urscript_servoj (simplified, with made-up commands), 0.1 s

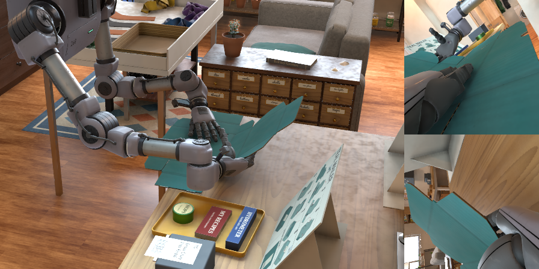R joints 36 12 59 90 -80 49, 628 -129 948, -18 94 28, 73 32 -61, 96, tips 15 -12 123, 26 107 124, 5 107 125, -16 106 122, -40 101 103. L joints -1 0 107 53 -76 -60, 449 102 788, 16 -35 -92, -43 81 -39, 31, tips 56 -104 74, 30 -145 95, 5 -156 99, -20 -147 95, -44 -123 83. Torso joints 440. Base. Camera 934 -1672 1781, -23 86 -46, 96 27 2
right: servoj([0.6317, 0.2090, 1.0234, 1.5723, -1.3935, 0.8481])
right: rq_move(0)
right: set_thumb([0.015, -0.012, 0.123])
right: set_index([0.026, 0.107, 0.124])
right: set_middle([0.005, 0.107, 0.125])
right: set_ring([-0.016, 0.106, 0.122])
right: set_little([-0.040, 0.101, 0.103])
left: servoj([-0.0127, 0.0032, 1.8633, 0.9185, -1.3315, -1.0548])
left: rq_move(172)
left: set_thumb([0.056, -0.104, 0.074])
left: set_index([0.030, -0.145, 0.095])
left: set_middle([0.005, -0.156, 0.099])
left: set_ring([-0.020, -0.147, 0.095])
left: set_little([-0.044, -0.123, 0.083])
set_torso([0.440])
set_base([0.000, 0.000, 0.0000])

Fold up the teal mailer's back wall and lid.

right: servoj([0.5965, 0.2206, 1.0698, 1.5939, -1.4222, 0.7038])
right: set_index([0.026, 0.102, 0.126])
right: set_middle([0.005, 0.106, 0.125])
right: set_little([-0.040, 0.101, 0.104])
left: servoj([-0.0082, -0.0174, 1.8540, 0.8565, -1.3574, -1.0369])
left: rq_move(213)
left: set_thumb([0.057, -0.104, 0.075])
left: set_index([0.029, -0.138, 0.103])
left: set_middle([0.005, -0.147, 0.109])
left: set_ring([-0.019, -0.140, 0.104])
left: set_little([-0.044, -0.122, 0.085])
set_base([0.000, 0.000, 0.0001])
